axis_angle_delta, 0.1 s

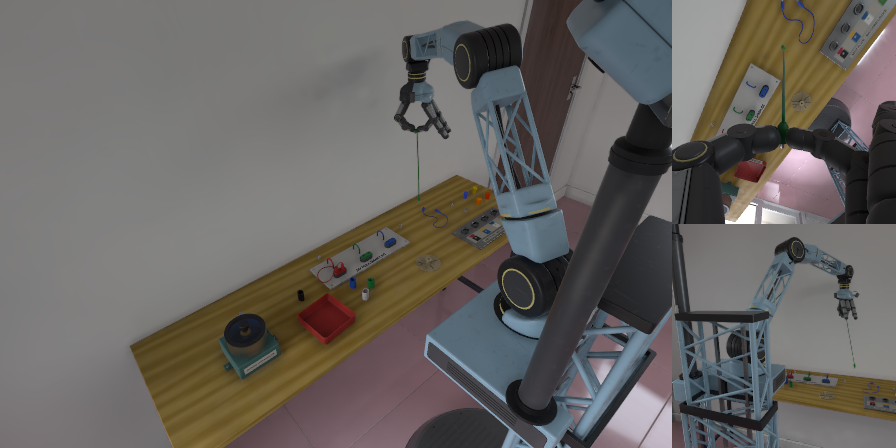R 723 -319 481, -7 -1 -100, -88 -47 7, 4, tips 0 -16 158, 30 106 172, 0 12 160, -30 110 169. Base. Camera -171 717 1051, 65 -48 -59, -62 -79 -5

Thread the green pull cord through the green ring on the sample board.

position: 0.9 -4.4 -3.3; rotation: -0.11 0.06 -0.99 5.5; gripper: 0.0; thumb: 0.0 0.3 -0.2; index: 0.0 0.5 -0.4; middle: 0.0 -0.6 -0.3; ring: 0.0 0.2 -0.2
base: 0.0 0.0 0.0
